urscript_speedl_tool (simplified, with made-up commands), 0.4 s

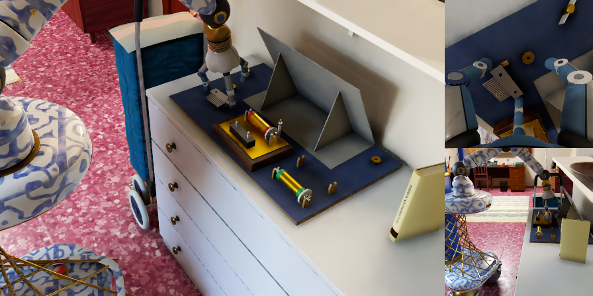R 34 764 1118, 16 98 14, 93 -10 -34, 100, tips 0 -58 147, 50 28 147, -50 29 147. Base. Camera 801, 2 66 75, 100 -3 0

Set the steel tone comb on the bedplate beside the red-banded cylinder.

speedl(in_tool([0.000, 0.000, 0.000, 0.00, 0.00, 0.00]), a=5)
rq_move(121)
set_thumb([0.000, 0.031, 0.000])
set_index([-0.028, -0.014, 0.000])
set_middle([0.029, -0.017, 0.000])
set_base([0.000, 0.000, 0.000])
